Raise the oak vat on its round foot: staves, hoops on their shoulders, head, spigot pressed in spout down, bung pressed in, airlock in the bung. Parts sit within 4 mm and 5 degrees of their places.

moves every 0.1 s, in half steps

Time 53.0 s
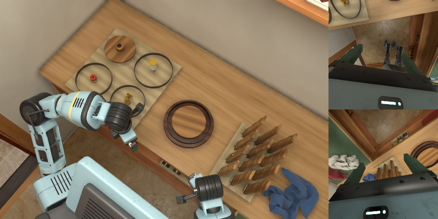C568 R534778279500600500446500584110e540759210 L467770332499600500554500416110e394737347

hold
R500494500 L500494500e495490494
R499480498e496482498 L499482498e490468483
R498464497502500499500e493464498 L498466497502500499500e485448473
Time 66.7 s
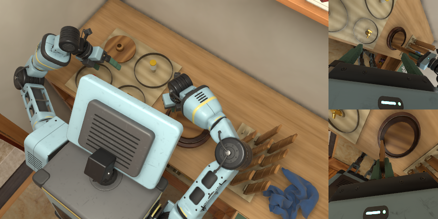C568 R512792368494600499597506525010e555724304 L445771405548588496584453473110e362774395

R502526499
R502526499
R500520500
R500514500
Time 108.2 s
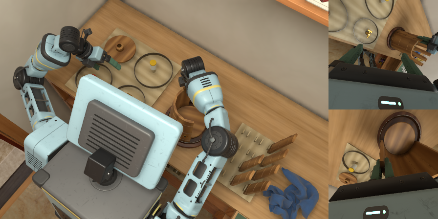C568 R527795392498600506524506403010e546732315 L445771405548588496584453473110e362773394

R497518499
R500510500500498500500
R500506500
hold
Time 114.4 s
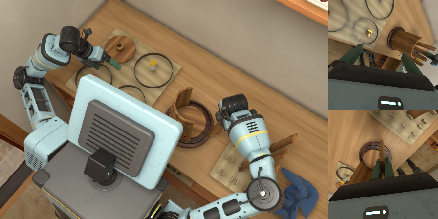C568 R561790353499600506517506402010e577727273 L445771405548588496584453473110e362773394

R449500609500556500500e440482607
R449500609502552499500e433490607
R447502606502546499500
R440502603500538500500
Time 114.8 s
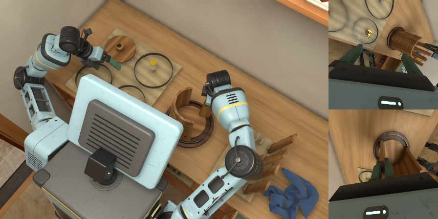C568 R548790379501600506475506403010e563726297 L445771405548588496584453473110e362774395

R439502590500526500500
R447502571502512499500
R464502545
R485500518
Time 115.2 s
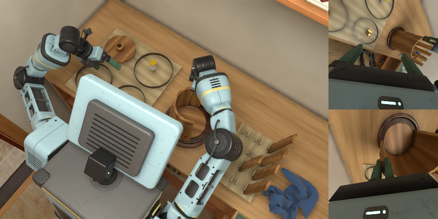C568 R538791392501600506467506406010e549730312 L445771405548588496584453473110e362774395

hold
hold
hold
hold
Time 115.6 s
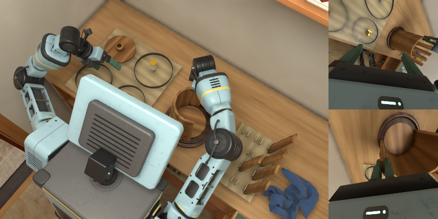C568 R538791392501600506467506406010e549731312 L445771405548588496584453473110e362774395

R497508502499496498500
R495516503499492498500
R495526503500492500500
R497528502500494500500
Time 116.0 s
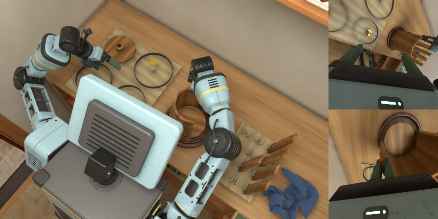C568 R537795392502600506472506404010e549732313 L445771405548588496584453473110e362774395

R498526501
R498518501500498500500
R497510499500498500500
R499506498
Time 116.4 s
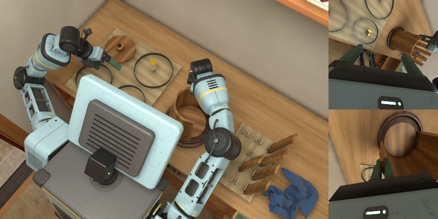C568 R537798393502600506473506404010e549734314 L445771405548588496584453473110e362774395

R500504500
hold
hold
R498502501500500500526
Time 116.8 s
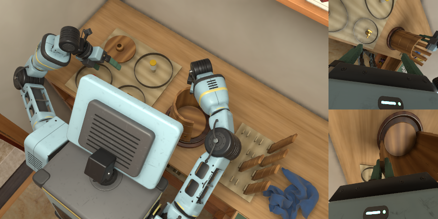C568 R537798393502600506473506404010e549734314 L445771405548588496584453473110e362774395

hold
hold
hold
R502494499
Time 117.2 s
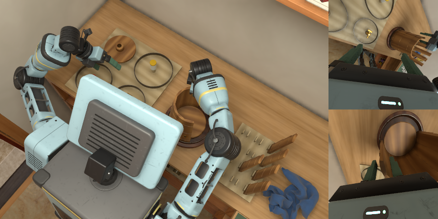C568 R537799393502600506473506404036e549734314 L445771405548588496584453473110e362774395

R501474497
R500450496
R505438492500498500500
R511442484500494500500
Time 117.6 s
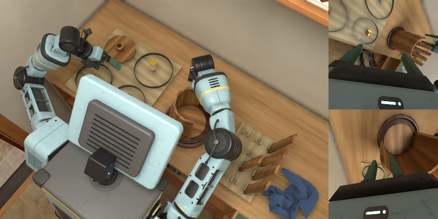C568 R537788391502600506474506404036e549731312 L445771405548588496584453473110e362774395

R527460463500486500500
R546480440500478500500
R565494422500468500500
R576498409500462500500e576490409
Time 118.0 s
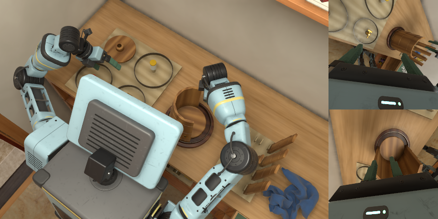C568 R548784378501600507493507400036e559726301 L445771405548588496584453473110e362774395

R580498399500456500500e574494398
R580500399500452500500e568506399
R580504399498448501500e561516399
R579498402498448501500e550516396
